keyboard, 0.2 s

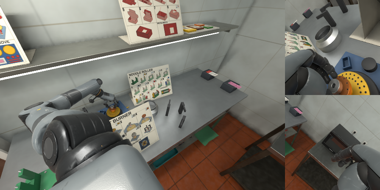R 566 182 -84, 0 100 0, 81 0 58, 96, tips 17 -13 122, 29 106 123, 6 107 125, -18 107 121. L -243 649 568, -2 100 -1, -97 -2 -25, 33, tips 17 -22 124, 26 -72 125, 6 -71 125, -13 -40 67. Base. Head 54 43. Camera 768, 0 68 73, 100 0 0

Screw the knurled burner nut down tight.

L> s1 q18
